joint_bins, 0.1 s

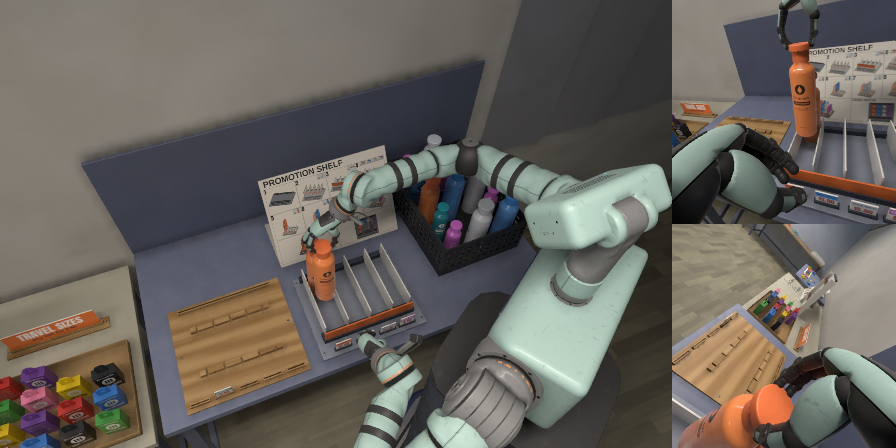R joints 72 32 -65 84 85 -65 34, 524 19 322, -1 0 -100, 64 77 -1, 38, tips 13 14 104, 21 64 105, 5 65 105. L joints 15 57 -61 141 18 -72 128, 291 108 225, 8 -57 -82, -99 -16 1, 13, tips 13 -27 104, 20 -52 106, 6 -52 105. Torso joints 437. Base. Camera 48 576 1348, 38 -49 -79, -80 -60 -1

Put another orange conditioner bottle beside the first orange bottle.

128 127 128 127 128 129 127 73 128 128 128 128 128 128 128 128 128 128 128 128 128 128 128 128 39 128 128 128 128 128 128 128 128 128 128 128 128 128
